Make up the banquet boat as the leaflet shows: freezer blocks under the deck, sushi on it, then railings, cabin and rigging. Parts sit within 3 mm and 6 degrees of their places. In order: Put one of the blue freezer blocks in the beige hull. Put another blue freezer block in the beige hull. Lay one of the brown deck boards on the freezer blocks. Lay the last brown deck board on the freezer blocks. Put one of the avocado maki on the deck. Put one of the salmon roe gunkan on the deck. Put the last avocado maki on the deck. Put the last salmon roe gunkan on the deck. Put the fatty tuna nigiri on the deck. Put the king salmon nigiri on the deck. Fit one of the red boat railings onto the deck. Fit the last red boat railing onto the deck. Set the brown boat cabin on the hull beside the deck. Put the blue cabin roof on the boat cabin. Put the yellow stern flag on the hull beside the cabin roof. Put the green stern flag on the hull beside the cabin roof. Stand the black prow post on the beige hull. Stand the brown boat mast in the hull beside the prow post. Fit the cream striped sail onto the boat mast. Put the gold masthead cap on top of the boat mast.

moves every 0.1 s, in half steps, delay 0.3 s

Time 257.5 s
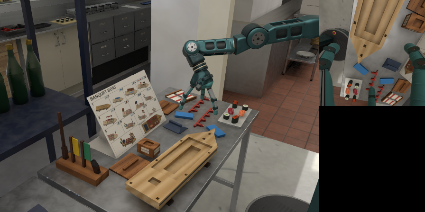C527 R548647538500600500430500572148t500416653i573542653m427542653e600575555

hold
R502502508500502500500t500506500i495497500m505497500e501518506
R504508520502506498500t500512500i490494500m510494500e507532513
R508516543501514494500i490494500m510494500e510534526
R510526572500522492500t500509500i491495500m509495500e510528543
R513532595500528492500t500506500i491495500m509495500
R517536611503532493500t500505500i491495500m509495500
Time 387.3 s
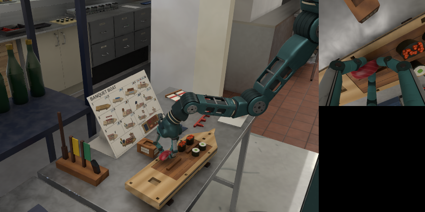C527 R515682499500600501599500488027t500478652i518510652m481511652e596629511

R500508500m503496498
Rm503496499
R500502500m503496499
Rm503496499
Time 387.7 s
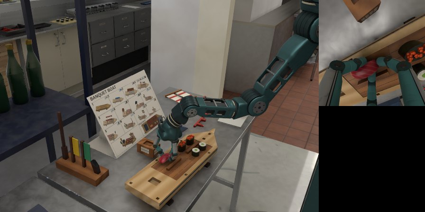C527 R515685499500600501599500488027t500478652i518510652m481511652e596629511

Rm503496498
Rm503496498
Rm503496498
Rt500501500i499500500m502498500
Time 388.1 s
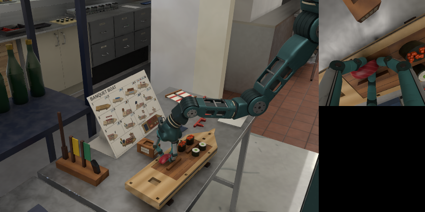C527 R515686499500600501599500488027t500478652i518510652m481511652e596629511

Rt500499500m500500501
Ri501501500m499501500
Rt500498500i502501500
Rt500498500i503501500m498501499
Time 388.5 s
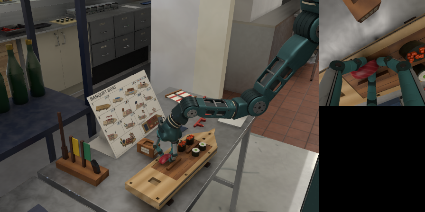C527 R515686498500600501599500488027t500478652i518510652m481511652e596629511

Rt500497500i503502500m497501500
Rt500495500i503502500m497502500
hold
Rt500498500
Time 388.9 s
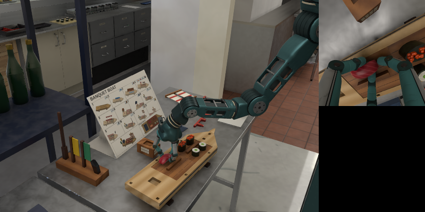C527 R515686499500600501599500488031t500476652i520512652m479512652e596629511

hold
R498498502496500496500
R498496502488500486500
R496494504484500478500i502501500m499501500
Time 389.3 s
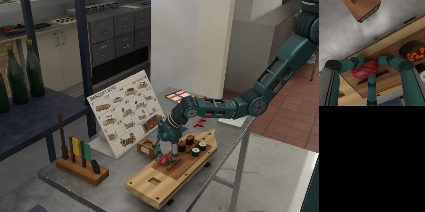C527 R515686499500600501599500488037t500472652i523513652m477513652e596629511

R496492504484500478500
R498494502488500484500
R500496502
Rt500500501
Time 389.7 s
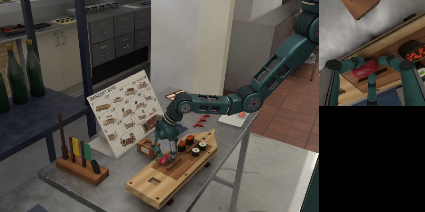C527 R514685499511599493599488489038t500472652i523513652m476514652e591626512

hold
hold
R492500492504500496500t500499500
R488498486510500492500
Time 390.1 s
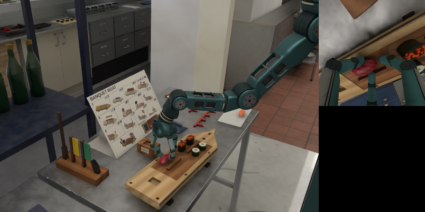C527 R514684499516598489598482489040t500472652i524514652m476514652e587623514

R496498486508500494500
R508500488
R512498492
R512498494
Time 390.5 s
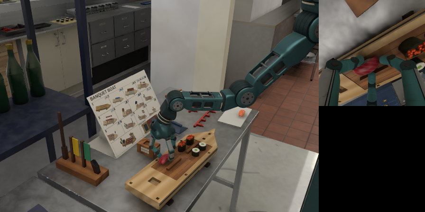C527 R513684497520598493597479489040t500471652i524514652m476514652e584620512

hold
hold
R496500502
R494496504
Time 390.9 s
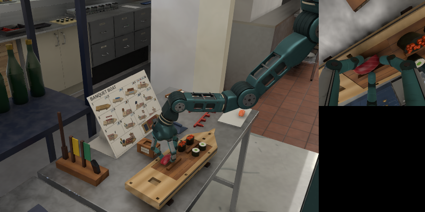C527 R515684495520598493597479488040t500471652i524514652m476514652e585621511

R496488504
R498480504
hold
R500494500
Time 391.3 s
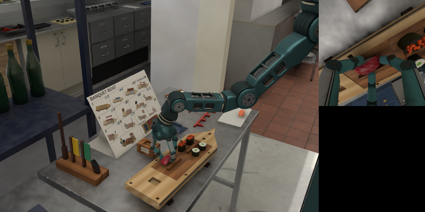C527 R515683496520598493597479488040t500471652i524514652m476514652e585621511

R500500500
hold
R500498500t500497500i503502500m497502500
R500490500
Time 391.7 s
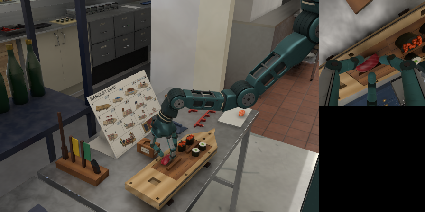C527 R514681496520598493597479488040t500471652i524514652m476514652e585621511

R500480500
R502466502502502498500
R502456510502506498500
R509466538500518496500
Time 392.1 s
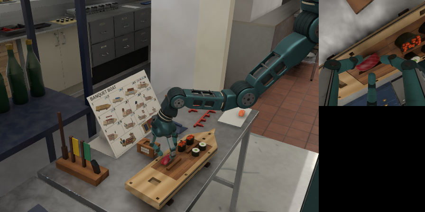C527 R514679496520598493597479488046t500468652i527515652m473515652e585621511

R519486568500532492500
R528506593500544490500
R532516603502552490500
R536522611504556488500
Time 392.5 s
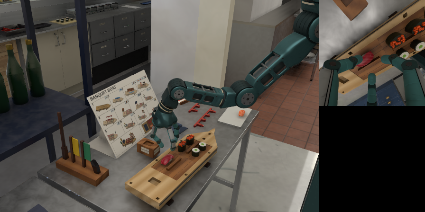C527 R516672502521597492595477479047t500468652i527516652m473516652e585621512

R540522611504556490500
R548524611504558490500
R554524611504560490500
R560524609506560490500
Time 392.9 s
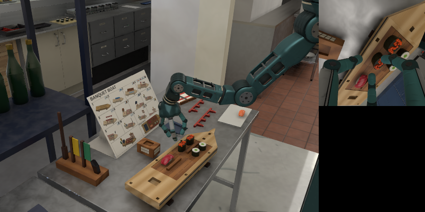C527 R523675524524596484577471444047t500468652i527516652m473516652e588624521

R566522605506558492500
R574522601508558490500
R580522597508560490500
R584518594508560490500
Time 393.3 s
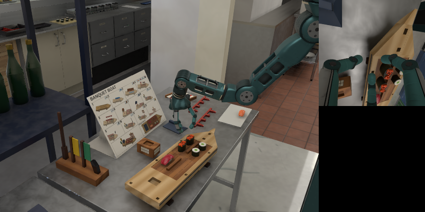C527 R535681548521595476543469415047t500468652i527516652m473516652e594628531

R588516592510560490500
R590512590512560492500
R596508586512562492500
R601504580514562492500
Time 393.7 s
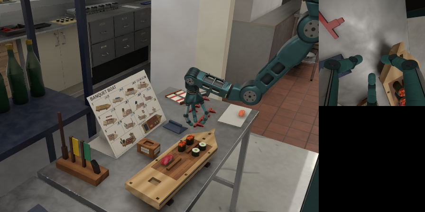C527 R553685569515595473498473404047t500468652i527516652m473516652e602631539

R601500576516562492500
R603496572518564494500
R603494570520564494500
R603492564520564494500
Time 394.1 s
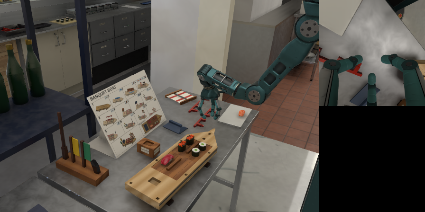C527 R574687588508597476453483413047t500468652i527516652m473516652e611634544

R603488560522562494500
R603486558524562496500
R599488552526560496500
R587494542522552494500
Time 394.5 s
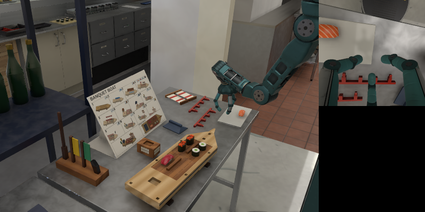C527 R597685603502599488417495445047t500468652i527516652m473516652e620636548

R569500531516542496500
R538510519510524498500
R512516506
R500512500
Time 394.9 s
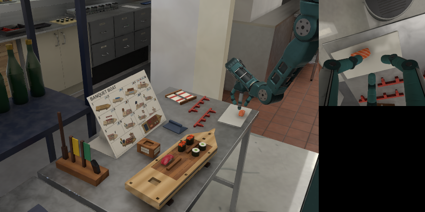C527 R617683613502600504401503484047t500468652i527516652m473516652e627637549

hold
hold
hold
R500512502
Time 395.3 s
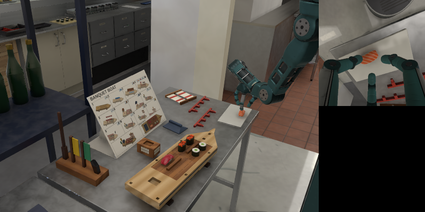C527 R620686615503600507401504490047t500468652i527516652m473516652e628637550

R498526502500502500500
R498534504
R498538504
R500538504
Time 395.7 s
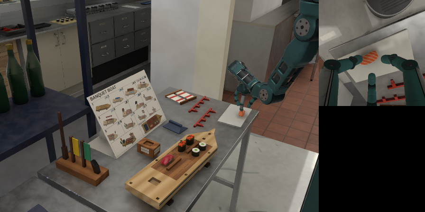C527 R620688615503600507401504491047t500468652i527516652m473516652e628637550

R502532502
R502524502
R500518500
R500512500
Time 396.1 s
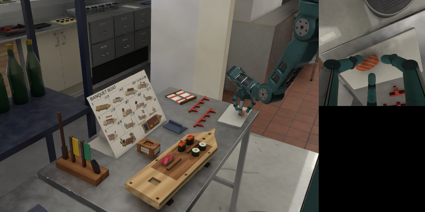C527 R620696616503600507400504491047t500468652i527516652m473516652e628636550

R500508500
hold
hold
hold
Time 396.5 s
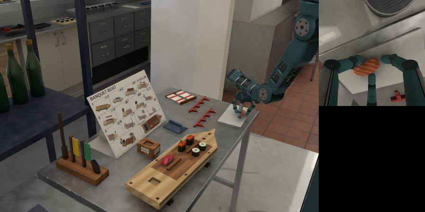C527 R620699616503600507400504491047t500468652i527516652m473516652e628636551

Rt500505500i496498500m504498500
hold
Rt500505500
Rt500505500i496498500m504498500
Rt500505500i496498500m504498500
Rt500505500i496498500m504498500
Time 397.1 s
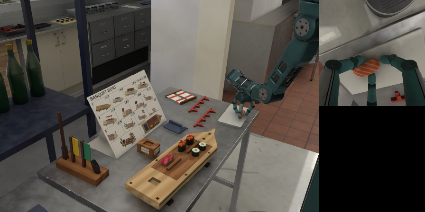C527 R620699616503600507400504491041t500471652i525515652m475515652e628636551

Rt500505500i496498500m504498500
Rt500501500i499499500m501499500
Rt500504498i495497498m505497498
Rm506497497
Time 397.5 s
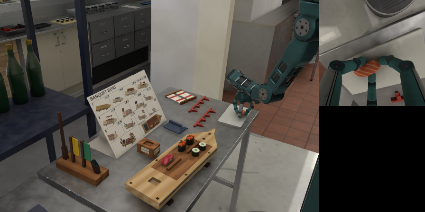C527 R620699616503600507400504491032t500476653i522512652m478513652e628636551

R500494500t500506498i493496497m507496497
R500482500
R486470494496494500500t500504499
R460462483494484502500i496498499
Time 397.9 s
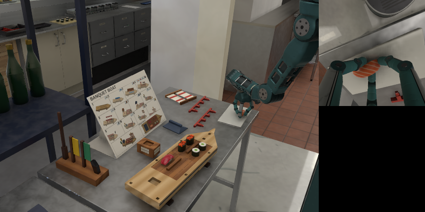C527 R620699616503600507400504491029t500478652i520512652m479512652e628636551

R431462469492470504500
R405468454488458506500
R391472446486450508500
R389474442488446508500
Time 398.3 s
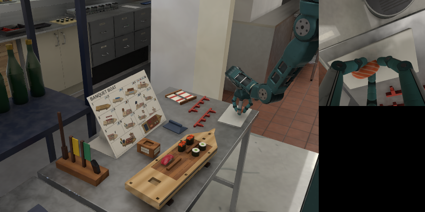C527 R616694615502600505401503486027t500479652i519511652m480511652e627636550

R391476438490444508500
R393478434490444508500
R395476430492442508500
R399476424494440508500
